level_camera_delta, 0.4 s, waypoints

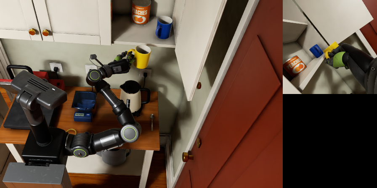R -9 821 983, 26 4 96, 95 -17 -25, 9, tips 21 45 112, 24 68 113, 6 71 113, -12 46 64, -26 44 58. Camera 1444, 6 75 66, 100 -8 0

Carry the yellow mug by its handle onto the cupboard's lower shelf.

R490390473499455491491t501516493i500489498m500502500r500500500l500500500
